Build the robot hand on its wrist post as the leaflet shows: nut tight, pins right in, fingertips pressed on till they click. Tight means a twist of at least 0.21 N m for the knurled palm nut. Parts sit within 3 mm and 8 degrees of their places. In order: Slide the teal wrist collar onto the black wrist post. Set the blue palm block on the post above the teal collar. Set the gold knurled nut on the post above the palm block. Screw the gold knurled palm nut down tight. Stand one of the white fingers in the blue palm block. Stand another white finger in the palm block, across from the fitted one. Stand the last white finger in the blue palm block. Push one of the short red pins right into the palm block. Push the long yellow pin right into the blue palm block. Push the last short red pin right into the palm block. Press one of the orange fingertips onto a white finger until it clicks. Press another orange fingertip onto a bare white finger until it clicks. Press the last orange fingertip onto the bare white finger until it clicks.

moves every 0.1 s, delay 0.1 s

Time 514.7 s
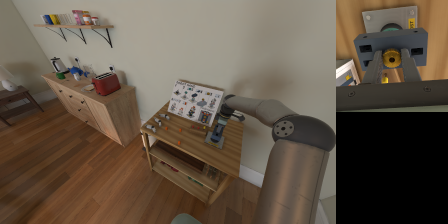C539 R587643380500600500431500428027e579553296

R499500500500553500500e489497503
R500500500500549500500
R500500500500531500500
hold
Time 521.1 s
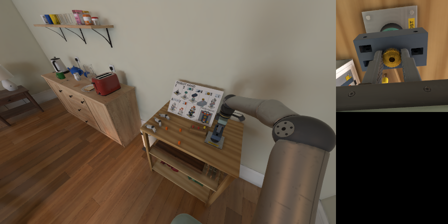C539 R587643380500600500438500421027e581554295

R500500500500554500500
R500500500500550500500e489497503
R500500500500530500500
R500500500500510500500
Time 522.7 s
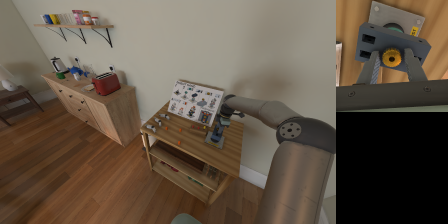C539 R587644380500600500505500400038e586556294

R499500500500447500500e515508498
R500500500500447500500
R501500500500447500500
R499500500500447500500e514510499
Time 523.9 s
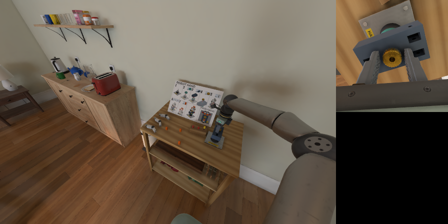C539 R587644380500600500556500583038e603569293

R500500500500447500500e510513500
R500500500500446500500
R500500500501446500500
R499500500501447500500e509512500
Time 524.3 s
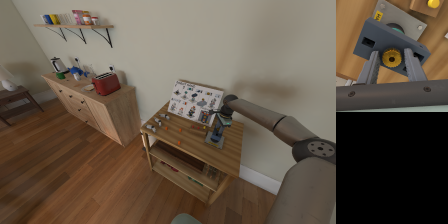C539 R587644380500600500486500599038e606573293

R500500500500447500500
R500501500500450500500
R500500500500469500500e504508500
hold
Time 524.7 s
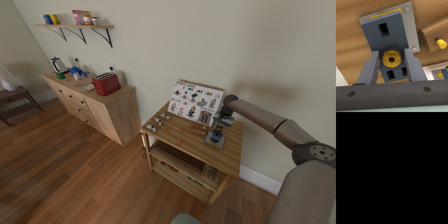C539 R587644380500600500422500563038e610578293

hold
hold
R500500500500506500462
R500500500500514500500
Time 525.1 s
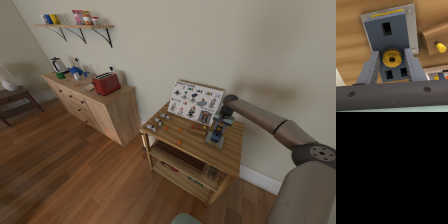C539 R587643380500600500421500561038e610579293

R499500500500531500500
R500500500500546500500e495490499
R500500500500552500500
R500500500500554500500e493489499
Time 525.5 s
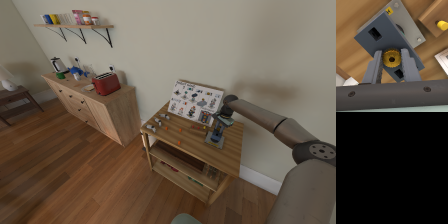C539 R587644380499600500464500593027e608576293

R500500500500554500500
R500500500500553500500
R500500500499553500500e490489500
R500500500499554500500
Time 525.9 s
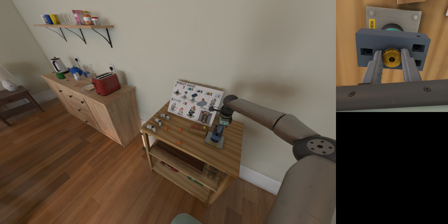C539 R587644380500600500545500589027e604570292

R500500500500554500500e490489501
R500500500500553500500
R500500500499553500500
R500500500499554500500e488490501
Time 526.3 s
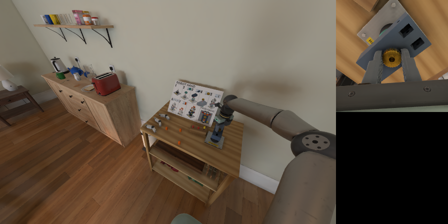C539 R587644380500600500596500527027e600565293

R500500500500554500500
R500500500500553500500
R500500500500553500500e488492501
R500500500500554500500
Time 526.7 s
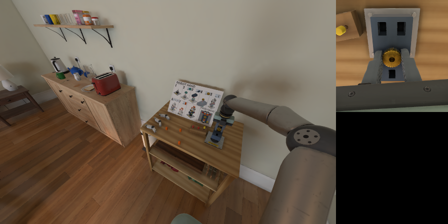C539 R587644380500600500585500447027e594560293

R500500500500554500500
R500500500500553500500e487492502
R500500500500553500500
R500500500500554500500
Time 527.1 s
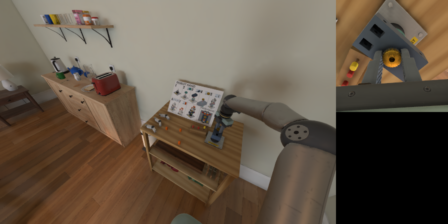C539 R587644380500600500518500402027e588557294

R500500500500553500500e487494502
R500500500500553500500
R500500500500553500500
R500500500499553500500e487496503
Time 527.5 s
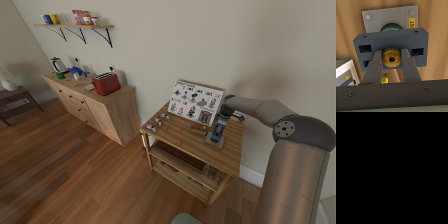C539 R587644380500600501431500427027e580553296

R500500500499554500500
R500500500500550500500
R500500500500530500500
R500500500500510500500
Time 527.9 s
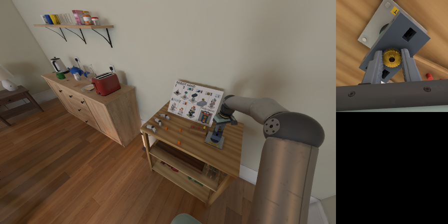C539 R587644380500600500401500484027e575552297

hold
hold
R500500500500494500511
R500500500500485500500
